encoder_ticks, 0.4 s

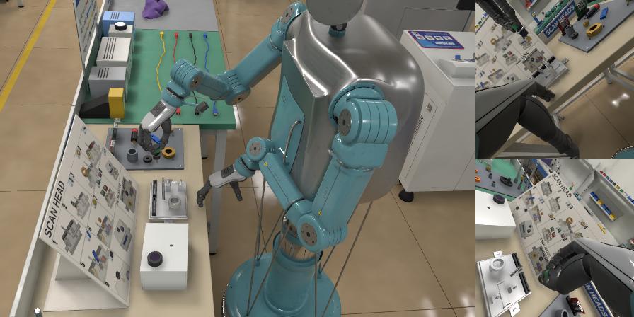R joints 34 16 -35 115 21 -92 20, 465 -79 974, 0 -1 -100, 91 43 0, 14, tips 16 31 124, 24 59 126, 6 61 126. L joints 10 9 -69 111 -26 -90 66, 282 -16 815, -1 0 -100, -100 0 1, 96, tips 15 12 123, 21 -106 124, 4 -107 125. Torso joints 371. Base. Camera 479 917 1775, -19 -74 -64, -98 17 9
2430,2232,1646,3360,2291,1002,2274,14,16,31,124,24,59,126,6,61,126,2157,2145,1268,3306,1754,1018,2801,96,15,12,123,21,-106,124,4,-107,125,371,0,0,2048

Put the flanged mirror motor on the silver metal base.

2438,2185,1508,3335,2279,1058,2282,0,16,45,120,23,53,123,6,52,122,2155,2145,1277,3294,1780,1023,2797,96,15,12,123,21,-106,124,2,-111,126,371,0,0,2048
